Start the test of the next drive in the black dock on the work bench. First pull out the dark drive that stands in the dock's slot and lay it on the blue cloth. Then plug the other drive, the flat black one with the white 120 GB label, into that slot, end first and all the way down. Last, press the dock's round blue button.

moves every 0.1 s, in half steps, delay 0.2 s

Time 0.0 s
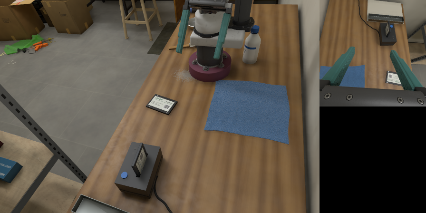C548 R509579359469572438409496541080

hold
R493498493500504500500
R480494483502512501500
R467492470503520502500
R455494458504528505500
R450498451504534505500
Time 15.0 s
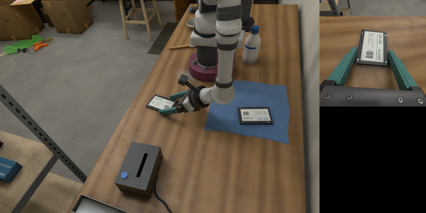C548 R482648387430557543552500585069

hold
hold
hold
hold
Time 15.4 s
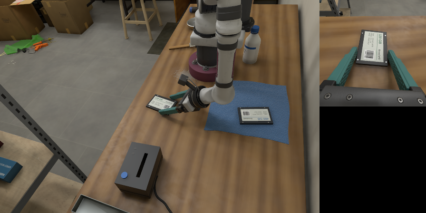C548 R482648387430557543552500585069

R501482498
R501464491500502500500
R498460468500508496500
R492464444502510489500
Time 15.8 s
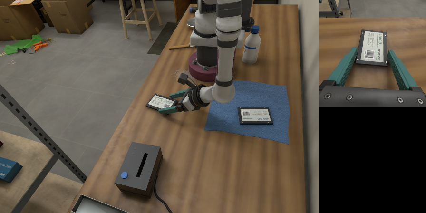C548 R482646386430557543552500585069

R483466424500506481500
R475464414494500475500
R465458415490496470500
R458452423486492470500
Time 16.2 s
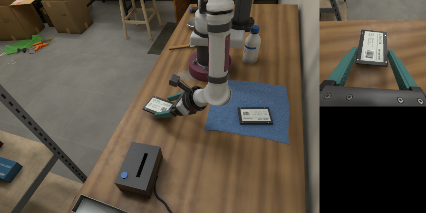C548 R479638373440565547556494582069

R456448433481490470500
R461446441479492469500
R469448448479494469500
R474452454478496470500
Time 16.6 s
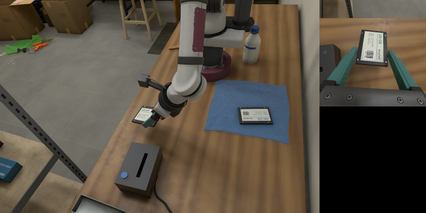C548 R471627358455582536551490586069

R482458456478496470500
R488464455479498469500
R493470454479498469500
R496474453479498469500
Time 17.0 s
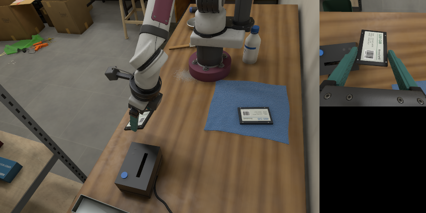C548 R466618348475595521546493588069

R497476451480498467500
R501480449480496467500
R503484450480494467500
R501486452480494467500
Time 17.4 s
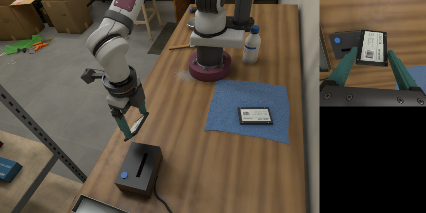C548 R466612337499600507544494590069

R499488455481494465500
R499494460481492465500
R497498463482490468500
R495502469482490468500
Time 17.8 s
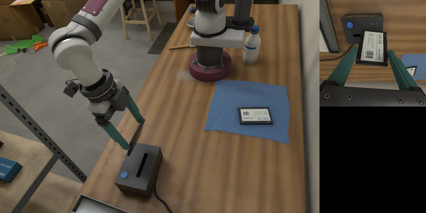C548 R466609327524597494538496592069

R495510478485492467500
R494518487487492468500
R496528495491494476500
R498532499495496485500
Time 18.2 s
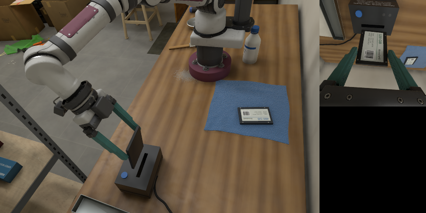C548 R465610322547587486531499595069

R498522499
hold
hold
hold
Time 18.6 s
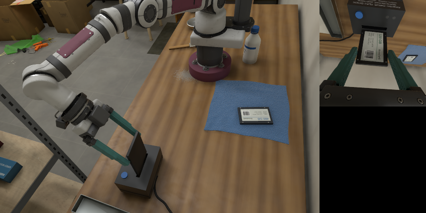C548 R464615321555582484528500596069

R499510502
R499518502497500501500
R499520502
R499520502
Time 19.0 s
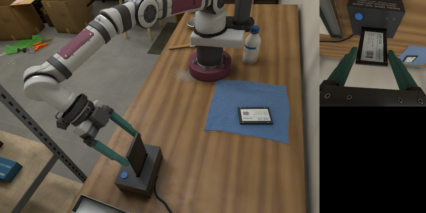C548 R464616321555582484528500596069

R500528500
R500534500
R500536500
R498532499
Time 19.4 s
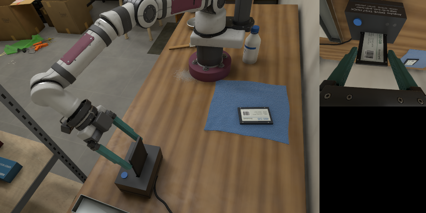C548 R464622321555582483528501596069

R498526499
R500518500
R500510500
hold
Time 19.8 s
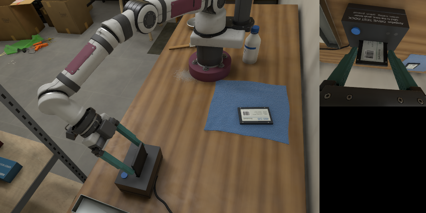C548 R464628321555582483528501596069

hold
R500506500
R500502500500500500511
hold
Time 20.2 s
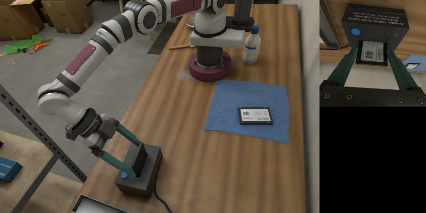C548 R464628321555582483528501596069

hold
hold
R500500500501500503500
R493502503505500508500
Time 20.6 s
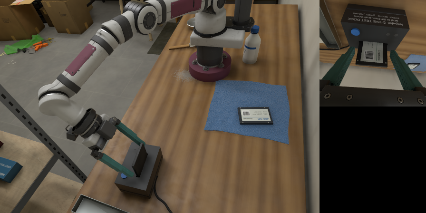C548 R464628321555582483528501596080

R485506505509500512500
R477508507513500517500
R474512508514500520500
R481516507511500513500
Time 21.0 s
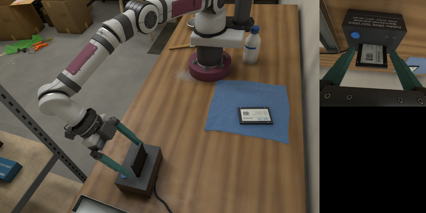C548 R462629322550586487528499596080

R491520504505500508500
R496520502502500504500
R498516499
R500512500
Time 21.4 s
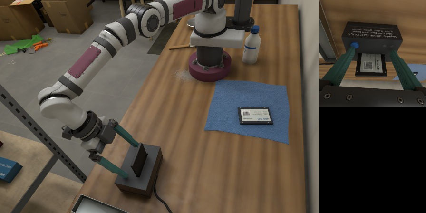C548 R459633323542590492529495596080

hold
hold
hold
R500494500
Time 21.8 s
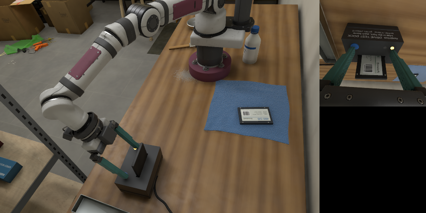C548 R459633323542590492528496596079

R499478502
R496454507
R493434515
R490420520
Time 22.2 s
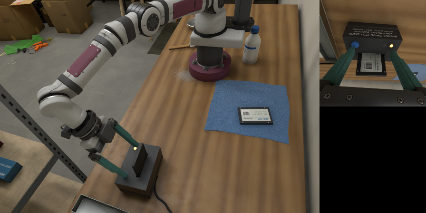C548 R458630323542591492529495596080

R489416522
R486420527
R484430530
R487446525
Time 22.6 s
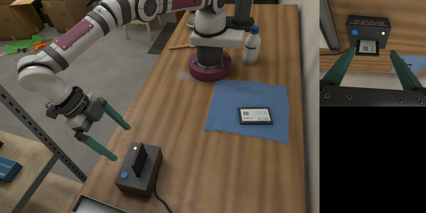C548 R456613328541591492529495596080

R491464518
R496484510
R500496504
hold
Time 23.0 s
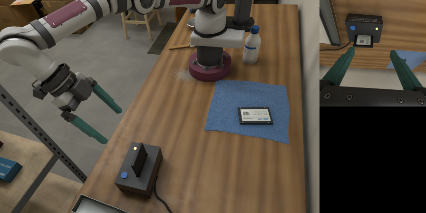C548 R453603332541591492529495596080

hold
hold
hold
hold
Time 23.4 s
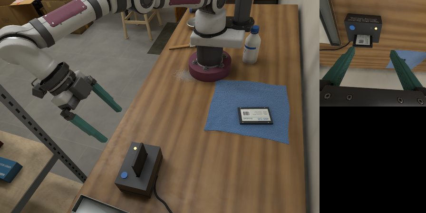C548 R453603332542591492529495596080

hold
hold
hold
hold
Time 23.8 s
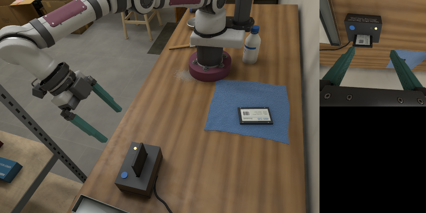C548 R453603332542591492529495596080

hold
hold
hold
hold
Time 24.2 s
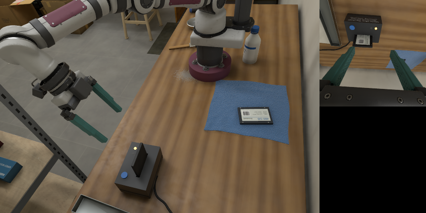C548 R453603332542591492529495596080

hold
hold
hold
hold
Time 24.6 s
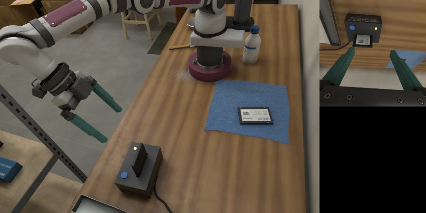C548 R453603332542591492529495596080

hold
hold
hold
hold
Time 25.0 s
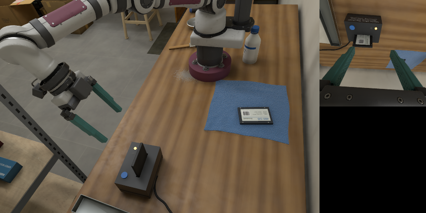C548 R453603332542591492529495596080

done
